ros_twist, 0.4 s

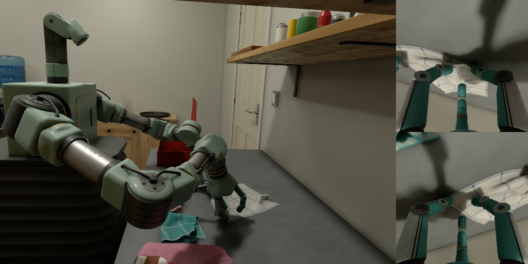R 577 -110 27, 34 22 -91, 55 74 38, 42, tips 0 -29 147, 25 15 147, -25 15 147. L 559 73 27, 44 -20 -88, -52 74 -43, 41, tips 0 28 146, 25 -14 147, -25 -14 147. Base. Camera 386 -898 443, 10 98 -20, 100 -9 4

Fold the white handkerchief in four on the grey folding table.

right_twist: {linear: {x: -0.013, y: 0.003, z: 0.001}, angular: {x: -0.01, y: -0.01, z: 0.00}}
right_gripper: {position: 0.044}
right_thumb: {thumb_x: 0.000, thumb_y: 0.001, thumb_z: -0.003}
right_index: {index_x: 0.000, index_y: 0.000, index_z: 0.000}
right_middle: {middle_x: 0.000, middle_y: 0.000, middle_z: 0.000}
left_twist: {linear: {x: -0.029, y: 0.000, z: -0.004}, angular: {x: 0.04, y: 0.03, z: -0.06}}
left_gripper: {position: 0.044}
left_thumb: {thumb_x: 0.000, thumb_y: 0.003, thumb_z: 0.001}
left_index: {index_x: 0.000, index_y: 0.000, index_z: 0.000}
left_middle: {middle_x: 0.000, middle_y: 0.000, middle_z: 0.000}
cmd_vel: {linear: {x: 0.000, y: 0.000}, angular: {z: 0.000}}
